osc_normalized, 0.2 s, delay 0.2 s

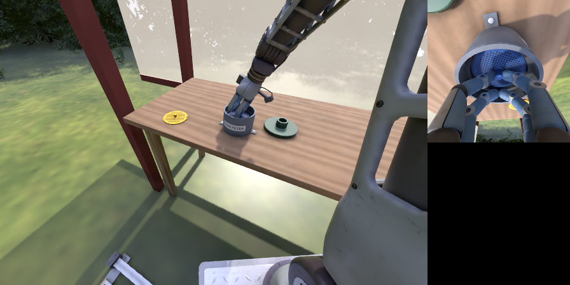R 871 66 79, 23 29 -93, -78 63 0, 10, tips 18 -12 146, 18 13 146, -18 7 144, -18 -7 144. Base. Head -3 42. Camera 333 186 394, 74 -4 -67, -5 -100 0

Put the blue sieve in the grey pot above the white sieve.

[0.000, 0.000, -0.002, 0.000, 0.000, 0.000, 0.85, 0.000, -0.038, 0.013, 0.000, 0.048, 0.018, 0.000, 0.010, 0.004, 0.000, -0.012, 0.005, 0.000, 0.000, 0.000, 0.000, 0.000]
